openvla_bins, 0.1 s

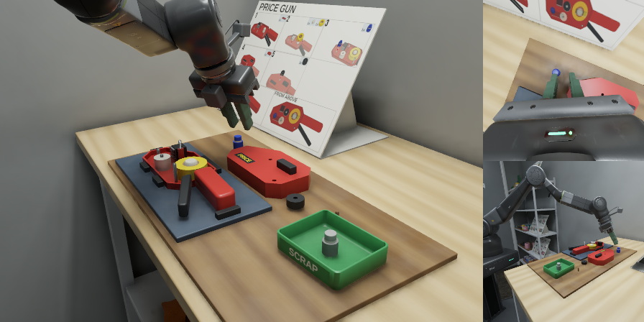R -3 -76 823, 30 64 71, 84 18 -51, 23. Camera 347, -5 -91 -41

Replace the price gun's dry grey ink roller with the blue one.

126 128 133 128 127 127 53
